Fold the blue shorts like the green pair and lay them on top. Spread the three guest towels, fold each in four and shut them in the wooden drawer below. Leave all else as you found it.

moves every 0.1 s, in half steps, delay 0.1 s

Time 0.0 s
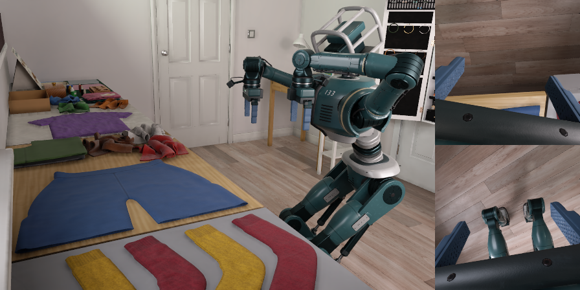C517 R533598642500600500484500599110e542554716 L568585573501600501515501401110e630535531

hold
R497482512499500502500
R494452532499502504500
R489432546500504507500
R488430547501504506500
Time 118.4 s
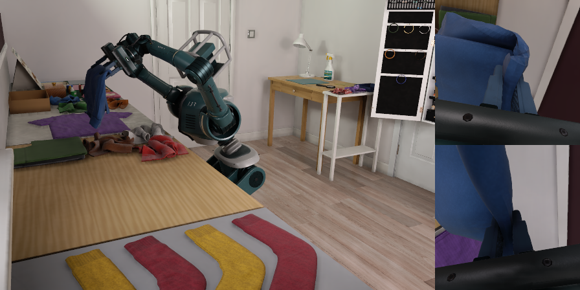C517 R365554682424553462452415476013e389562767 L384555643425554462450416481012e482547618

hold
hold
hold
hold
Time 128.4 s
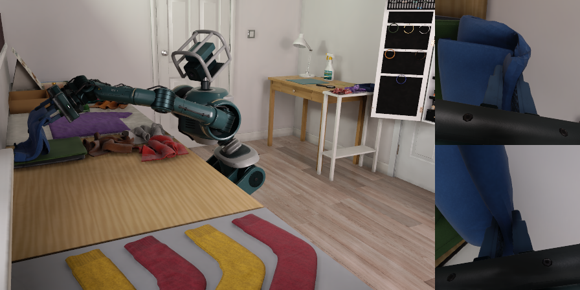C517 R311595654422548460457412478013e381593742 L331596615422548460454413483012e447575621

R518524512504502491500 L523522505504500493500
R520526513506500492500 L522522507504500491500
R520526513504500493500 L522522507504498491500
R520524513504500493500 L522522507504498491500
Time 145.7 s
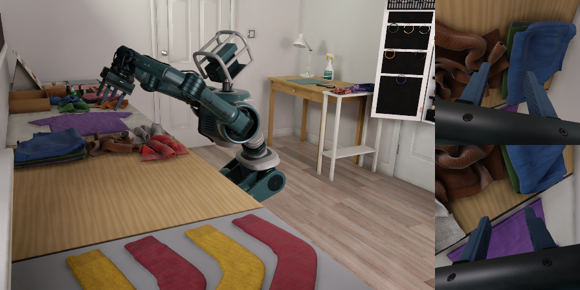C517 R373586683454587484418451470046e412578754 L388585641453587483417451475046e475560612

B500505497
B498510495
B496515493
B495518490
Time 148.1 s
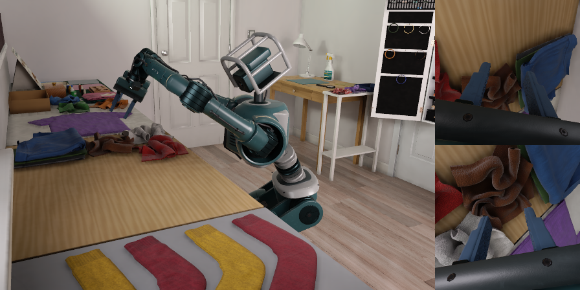C517 R402586655451587497413451493046e459578714 L406585610451587496413451498046e481560560

B496515492
B497512494
L499500502 B498508496
B499504498
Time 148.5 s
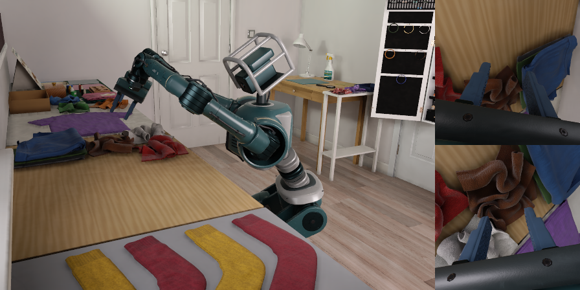C517 R404586652451587498413451495046e463578710 L407586607451587498413451500046e481560555

hold
hold
hold
R503500499498502499500 L502500501498502499500
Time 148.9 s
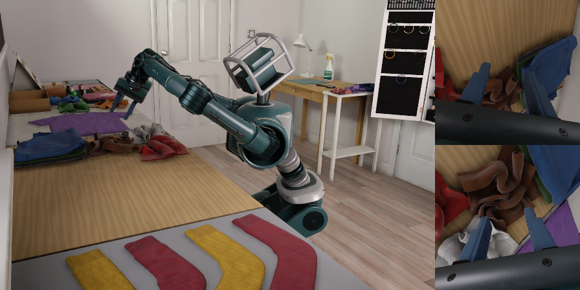C517 R405586652451587498413451495046e464578709 L407585607451587498413451500046e481560554

R518502502497512493500e504488501 L507502507498512492500
R533504505495522485500e509478501 L515504514495522485500
R540506505495528482500e511476502 L519506515495526482500
R541508503492528483500e509478504 L518506517495526482500
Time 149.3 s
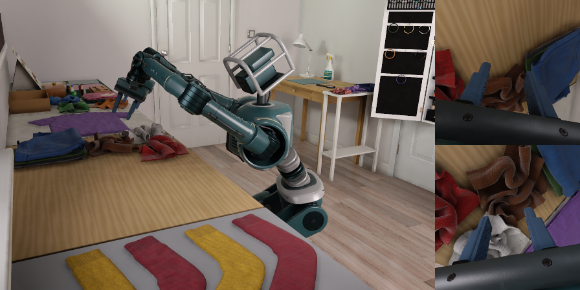C517 R409586653457590501410457506046e465576709 L409586609457590501410457511046e481561556

R543510500492528483500e511480505 L517508514493526481500
R543510500493528481500e511480502 L517510514493526481497
R544512498493528481500e509482504 L517512514495526482500
R544514495493526481497e510484507 L518512512495524482500
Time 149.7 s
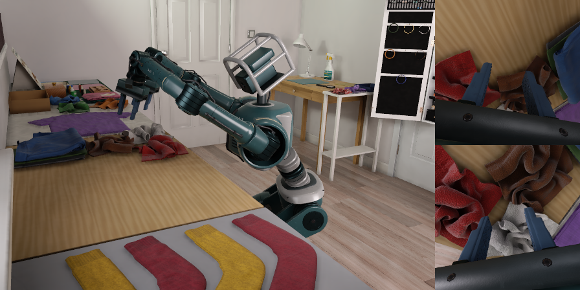C517 R419589653471595504409471528046e467571710 L413588613471595504410471531043e478562559

R544516495495526482500e510484507 L519514510493526481500
R545516494494528484500e512484508 L518516509493526481500
R546516492492528483500e513484509 L516516508493526481500
R546518492493528481500e511486509 L516514508495526482500
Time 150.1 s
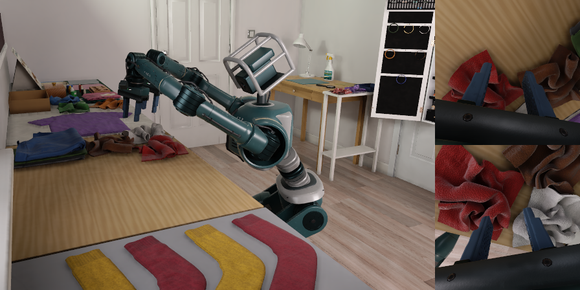C517 R429592652484599504414484548043e469568712 L417591615485599503415485550043e476564563

R546518492493528481500e511486509 L516516505495526482500
R545518489492526483500e513486513 L517518504495526482500
R544518491494524487500e510492514 L515518503494528487500
R543520490497522493500e506498513 L512520503497530493500
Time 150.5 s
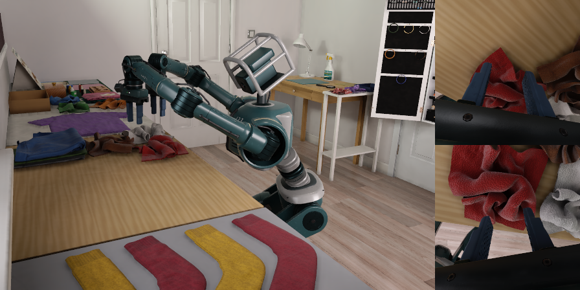C517 R439596650498600501425498566043e472565714 L420595616498600501425498566043e474566567

R544524488499520497500e506500513 L512526503499532497500
R544526484498520499500e505498511 L512528503501532498500
R543530483498520499500 L511532502500532500500
R544532481500518500500 L511536502500534500500
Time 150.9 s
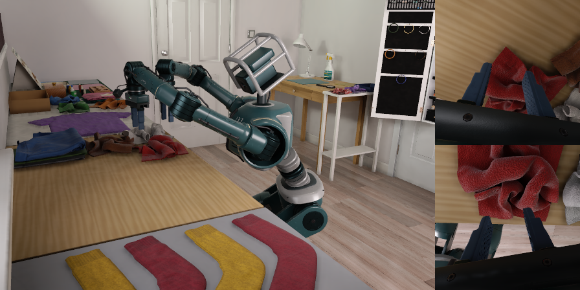C517 R449602647500600500436500577043e473564717 L423601617500600500444500583043e472569565

R546536478500518500500 L511538502500534500500
R547538476500520500500 L511542502500534500500
R544538476500520500500 L508542503501532498500
R541536477498516499500 L508540503501530498500
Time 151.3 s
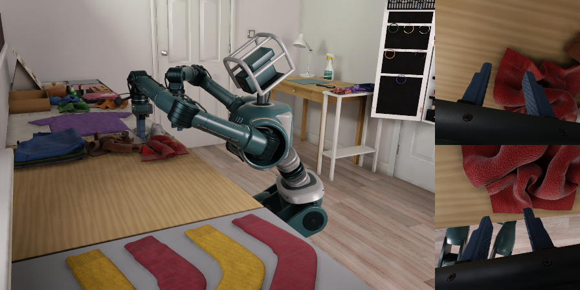C517 R459610643499600500448500586043e473564717 L425610617500600500467500594043e471573561

R526524486498510499500 L506526502500520500500
hold
R500500500
hold
R500502500 L500502500
R502514501503500499500e501496496 L502516504503500499500
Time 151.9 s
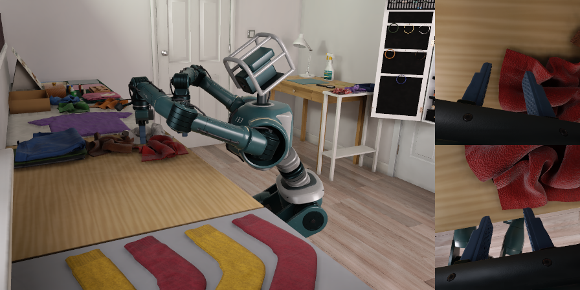C517 R463614640500600500454500589043e473564716 L426614618500600500478500598043e470576559

R502528501506502502500 L502530508504502501500
R503534499505502503500 L501534510504504501500e498512492
R504534501505500503500 L502532511504504501500e500510493
R503530502505500503500 L503530509504502501500
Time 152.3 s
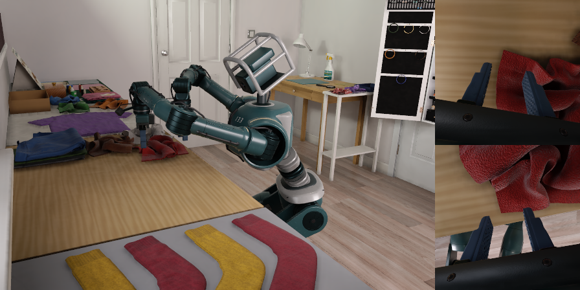C517 R464619640499600503455497589043e472564714 L426619619499600503480497598043e470579557

R502528501504502501500 L501530506504502501500
R501526503504502501500 L501526503506502502500
R501524503503500502500 L501524503504502501500
R500522500 L502522501503502499500
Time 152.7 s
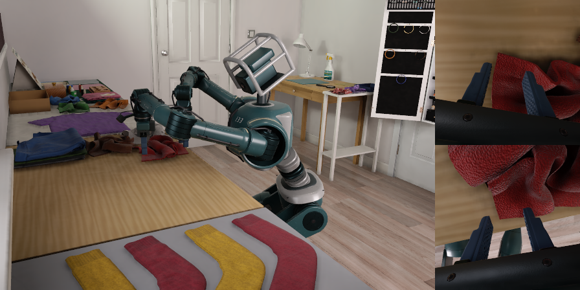C517 R464626641497600506456493589043e471565713 L427626621499600507482493598043e469582555

R500522500 L501522503
R501518498 L500520500
R500516500 L500518500
R500510500
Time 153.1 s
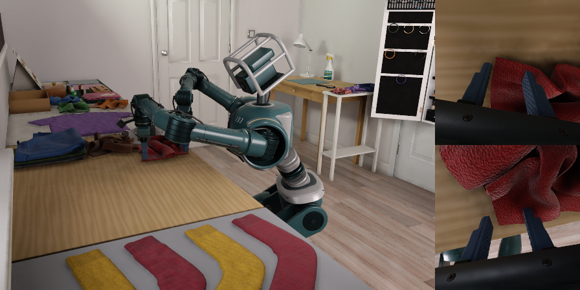C517 R464630641497600507455492589043e470567712 L427631621499600508483492598043e469585554

L500502500
hold
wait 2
R500504500 L500502500
R500506500 L500506500
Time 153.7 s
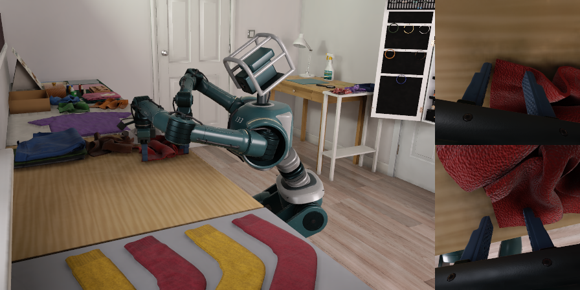C517 R464632641497600507455492589043e469568712 L427632621499600508482492598043e469585554

R500508500 L500508500
R500508500 L500508500
R500508500 L500508500
R500508500 L500508500
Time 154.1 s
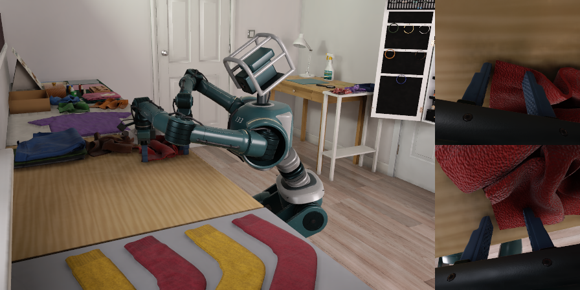C517 R464633641497600507455492589043e469568712 L427633621499600508482492598043e469586554

R500508500 L500508500
R500508500 L500508500
R500500500 L500500500
R500498500
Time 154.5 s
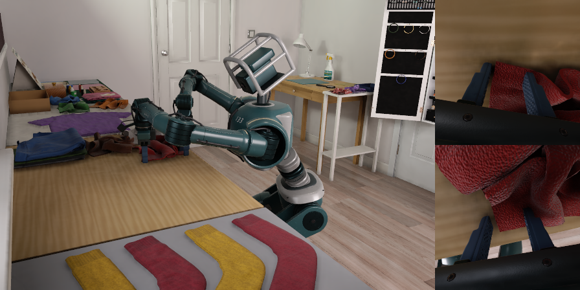C517 R464634641496600507455492589043e469569712 L427634621499600508483492598043e469587554

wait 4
L500502500
R499504502 L500504500
L500506500
R500504500
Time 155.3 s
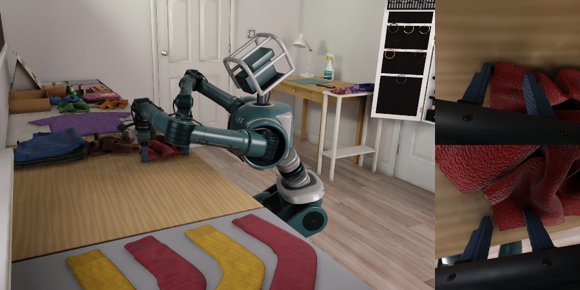C517 R464634641496600507455492589043e469569712 L427634621499600508482492598043e468587554

R500506500 L500506500
hold
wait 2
R499506502500500500495 L499508502500500500495
R498506503
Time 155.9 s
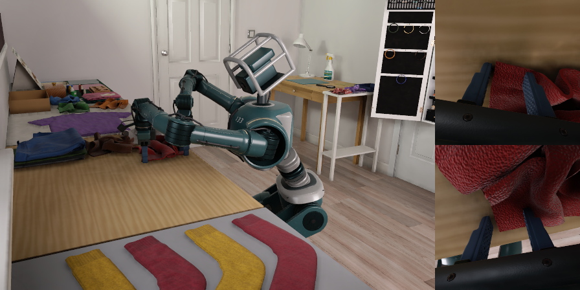C517 R464634641496600507455492589043e469569712 L427634621499600508482492598043e469587554

R497504505503500499491 L499506504500500500493
R498504503 L498506506503500499500
R498506503500500500495 L499506504503500499497
R497506505502500501500 L498508506
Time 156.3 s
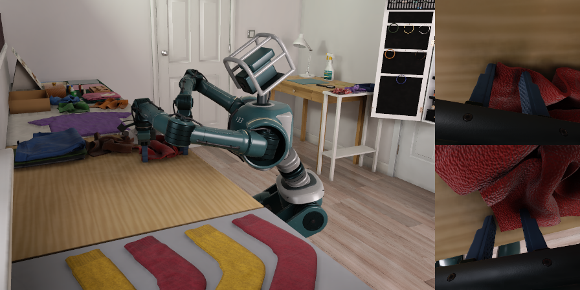C517 R464634642495599509456490589030e469569712 L427634622498600510482490598030e468587554

R498506503503500499496 L498508506503500499495
R497504505503500499500 L498506506
R497506505502500501496 L498506506504500501495
R497506505503500502500
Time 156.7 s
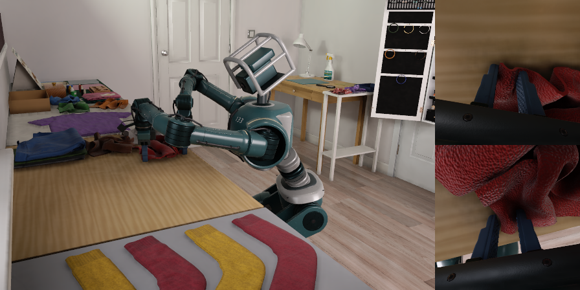C517 R463634643494599511456488589022e469568711 L427634623498599511482488598021e468587554

R497504505504500501496 L498506506504500501496
R498506506504500501500 L498508506507500500500
R498506506506500502495 L498506506507500500495
R497506505508500503500 L499506509507502500500
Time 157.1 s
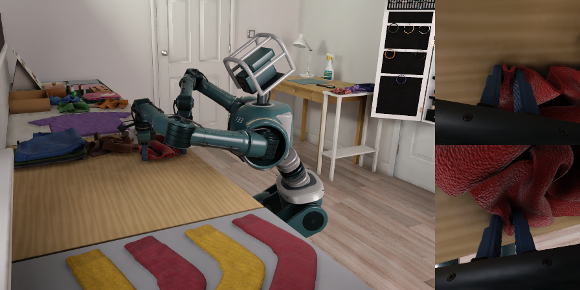C517 R463634644493599514456484588013e469568711 L426634623497599515482485597013e469588553

R498506503506500502497 L499506509509502501497
R497504505504500501500
R498506503502500501497 L499506504504500501497
R498506503502500501500
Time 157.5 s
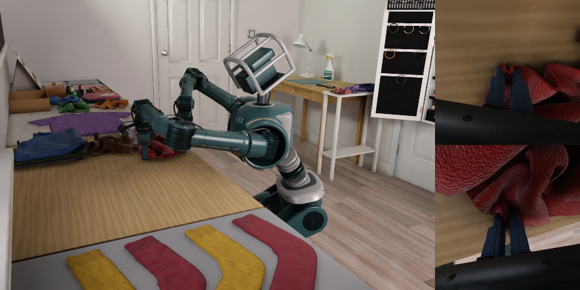C517 R462634645491598518456480588006e469567709 L426634625497598520483480597006e469589551

hold
hold
hold
R499506502500500500490 L499508502500500500490
hold
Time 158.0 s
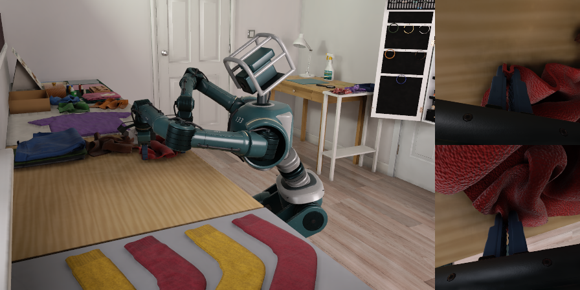C517 R462634645491598519456479587005e469567709 L426634625496598521483479596005e469590551

hold
L499506502
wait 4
L499508502
hold
hold
L499506502
hold
hold
R499502502 L499502502
R499490502e499488502 L499492502e499486502
R500474500e497470501 L499474502e499470502
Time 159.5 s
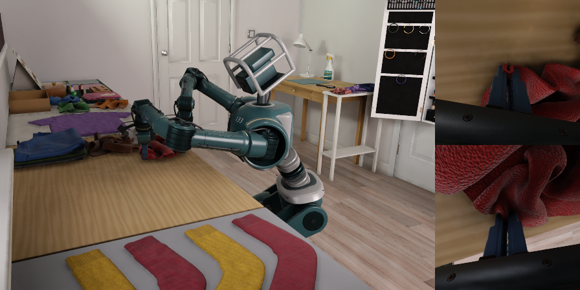C517 R462634645490598519456479587004e469566709 L426634625496598521483479596004e469590551

R500458500e500456500 L501456503e499458502
R500448500e502452501 L500448500e501452503
R500450500e502456501 L500450500e500454500
R500454500e500456500 L500454500e500458500
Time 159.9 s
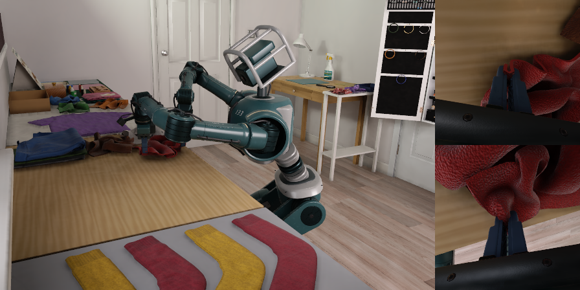C517 R462626645491598519456479587004e469558709 L426625625496598520483479596004e469581551

R500458500e500458500 L500460500e500458500
R500462500e500460500 L500462500e500460500
R500462500e500460500 L500460500e500460500
R500464500e498460499 L500462500e500462500
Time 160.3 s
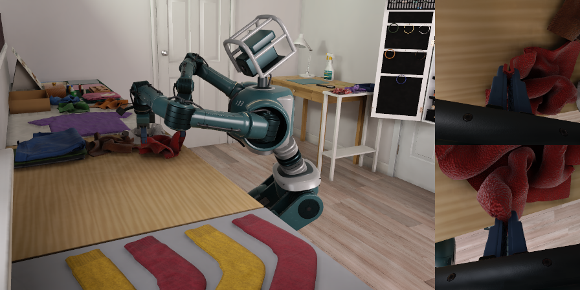C517 R462616645491598519456479587004e469549709 L426615625496598520483479596004e469572551

R500474500e497464498 L500474500e498466499
R500488500 L500488500e499482497
Le500494500
R500500500
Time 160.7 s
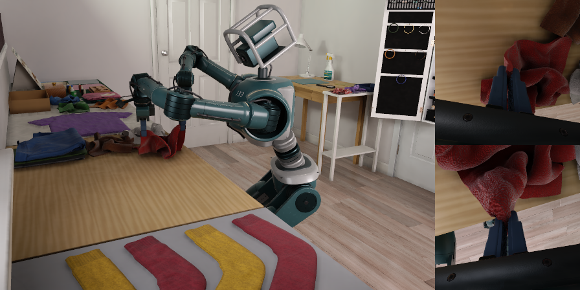C517 R462610645491598519456479587004e469542709 L426609625496598521483479596004e469565551

hold
hold
R505476496500496500500 L495478489500492500500
R512454493502492501500 L491456477502484501500
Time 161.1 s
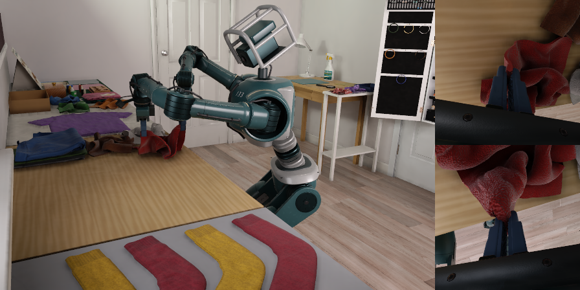C517 R462610645491598519456479587004e469542709 L426610625496598521483479596004e469565551

R514446493503490502500 L490448472502480504500
R513448494503488502500 L491448470502480504500
R512452496502488501500 L493452471501480503500
R509452497502490501500 L494452470501480503500
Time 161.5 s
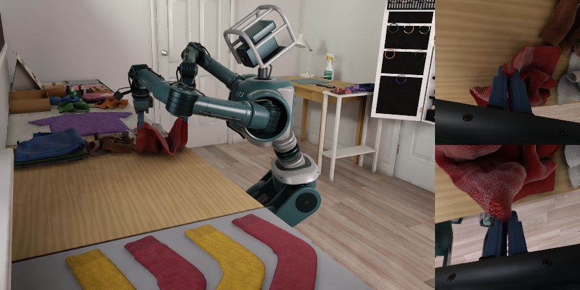C517 R465599644488597519450477584004e472537708 L424599619492597521471477593004e471561548

R508452496503490502500 L495454468502480504500
R505456496503488502500e516478494 L498456467502480504500e519476479
R503458499503488502500 L500458464503480502500e523474477
R499460502503486502500 L503460466503480502500e521482475
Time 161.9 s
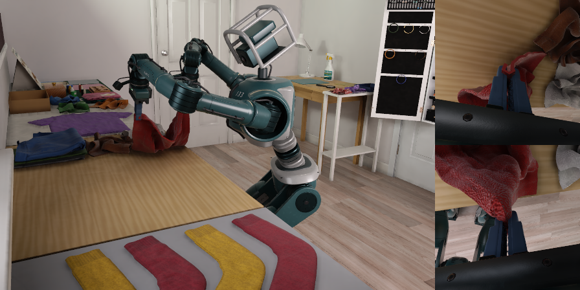C517 R467589643485597520444475579004e475533707 L423589612486597521458475587004e475556543

R497462501505484503500 L503462463504478505500
R496462502506482506500 L504464462506476506500
R495462504507482507500e522476500 L505464460508476506500
R494464506507482507500e531468501 L506464458507476504500
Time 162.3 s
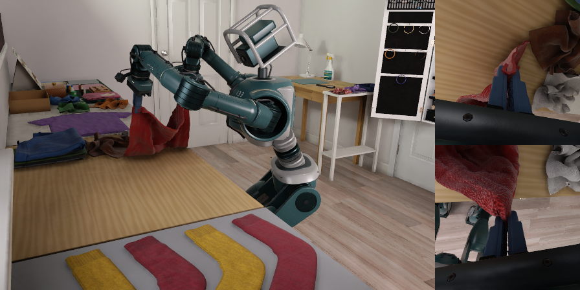C517 R466580643480596521436471571004e477530707 L424580604480596521445471578004e480553537

R494466506506482509500e527476503 L508464455506476506500
R494466506504482508500e518486505 L508466455506476506500
R494466506506480506500e522482507 L508468452508476506500
R493468507507480507500e527476506 L509468453508476506500
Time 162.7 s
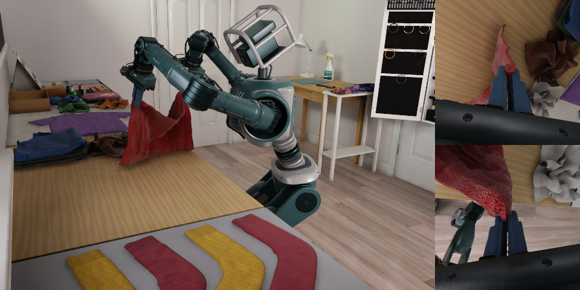C517 R465572644471593522429464560004e483525708 L426573595472593522433464565004e487552530

R494468506507482507500e524480507 L510468452506476506500
R491468506506482506500 L510470452506476506500
R489470505504480508500 L509472453506476506500
R491472503504480508500 L510470456506476506500
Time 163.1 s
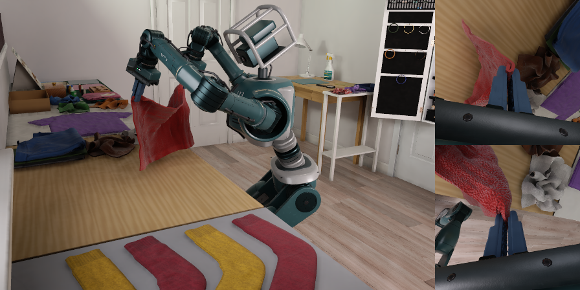C517 R464565646464591521423458547004e487521709 L428566584464591521424458550004e494551524

R492472504506482509500e521488509 L511470457507478507500
R491472503505480511500e529480510 L513472456506478509500
R487472501503478509500e523486513 L517474456503476509500
R483474501502478511500 L519472460502478511500
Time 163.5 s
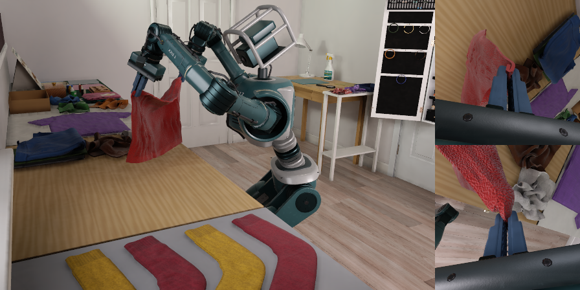C517 R461559646455587518420451534004e491519712 L430559574455588519419452534004e500552519

R478474500502478511500 L524474460502478511500
R478474497504478512500 L528474461502478511500
R474476495504478512500 L533476462501478513500e539502480
R472476496501478513500 L535474461501478513500
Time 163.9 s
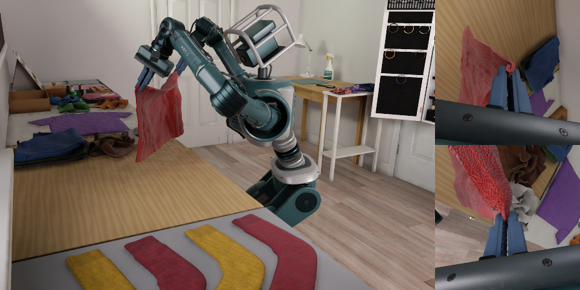C517 R457553646445583512419444519004e492519715 L436553565446583512419445519004e507553514

R471476497501478513500 L539476463502476511500
R468478498502478511500 L541476463502476511500
R467478495502478511500 L543478464502478511500
R470480495502480511500 L541480467502480511500
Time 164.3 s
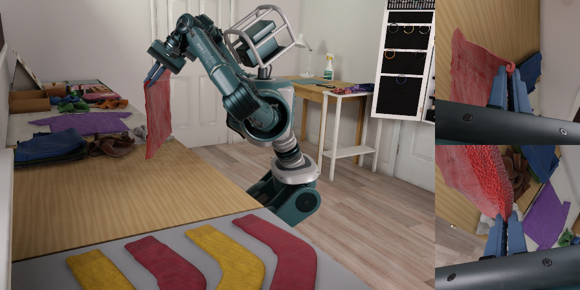C517 R450548645437578503422437505004e491520718 L444548557437578502422437505004e516554511

R482488498502488508500 L526488479501488506500
hold
L499500497500498500500
hold
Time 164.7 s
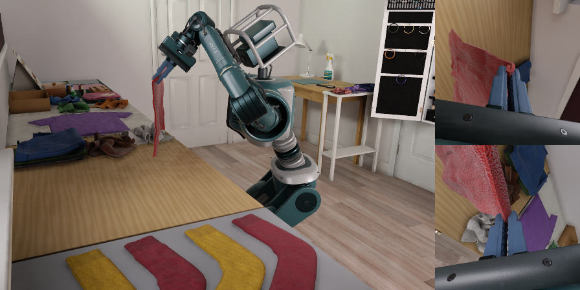C517 R446545644433574497426433497004e490522719 L450545552434575498425433497004e520556509

hold
hold
hold
hold
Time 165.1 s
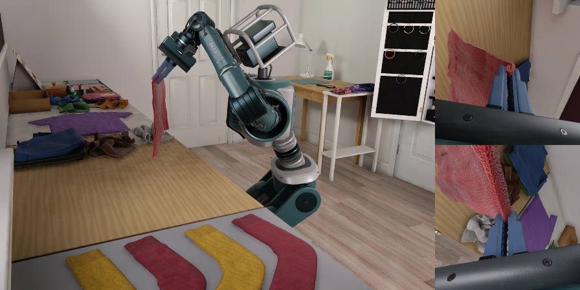C517 R446545644433574496426433497004e490522719 L450545552433575498426433497004e520555509

hold
hold
hold
hold
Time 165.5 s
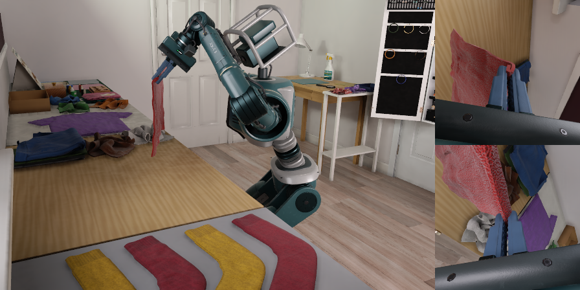C517 R446545644433574496426433497004e490522719 L450545552433574498426433497004e520555509

hold
hold
hold
hold
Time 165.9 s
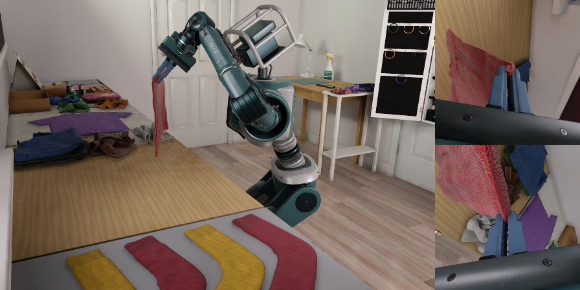C517 R446545644433574496426433497004e490522719 L450545552433574498426433497004e520555509

hold
hold
hold
hold
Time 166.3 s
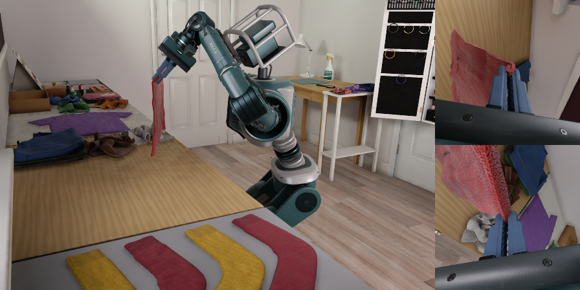C517 R446545644433574496426433497004e490522719 L450545552433574498426433497004e520555509

hold
hold
hold
hold
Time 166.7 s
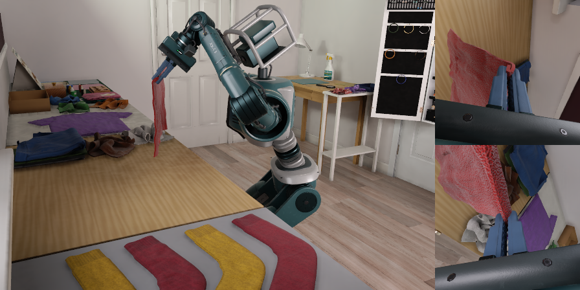C517 R446545644433574496426433497004e490522719 L450545552433574498426433497004e520555509

hold
hold
hold
hold
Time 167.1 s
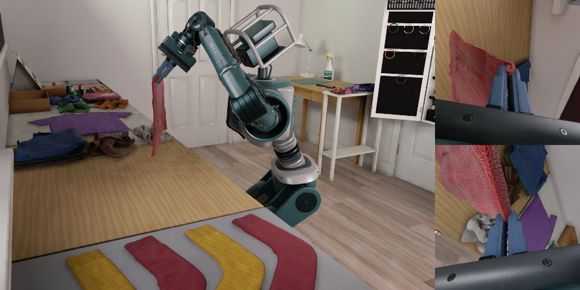C517 R446545644433574496426433497004e490522719 L450545552433574498426433497004e520555509

hold
hold
hold
hold
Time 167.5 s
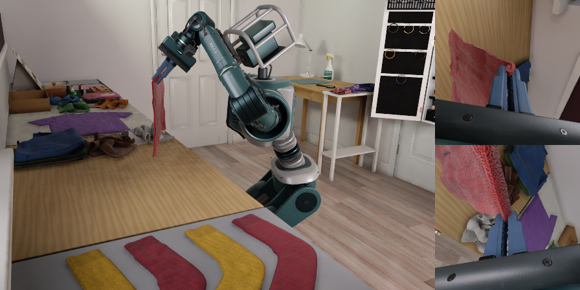C517 R446545644433574496426433497004e490522719 L450545552433574498426433497004e520555509

hold
hold
hold
hold
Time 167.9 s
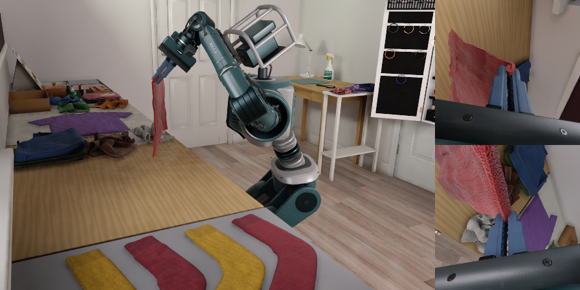C517 R446545644433574496426433497004e490522719 L450545552433574498426433497004e520555509

hold
hold
hold
hold
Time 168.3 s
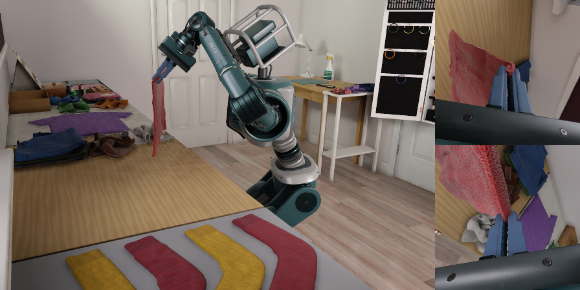C517 R446545644433574496426433497004e490522719 L450545552433574498426433497004e520555509

hold
hold
hold
hold
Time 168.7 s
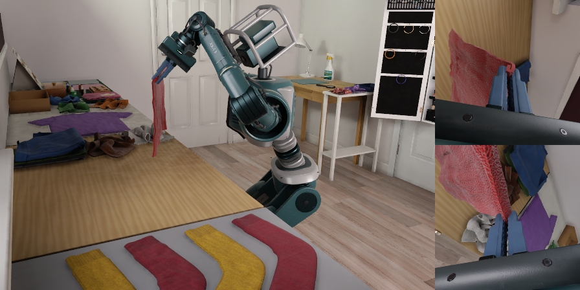C517 R446545644433574496426433497004e490522719 L450545552433574498426433497004e520555509

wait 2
B500501502
B498506510
R499500502 B496512522
B494519534
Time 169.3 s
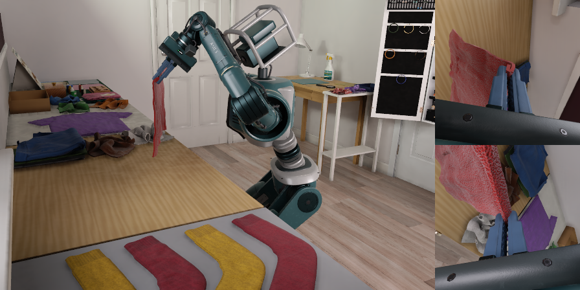C517 R446545642433574495426433496004e490522718 L451545551433575496426433496004e522555507

B491524545
B489528552
B488531558
B488533559
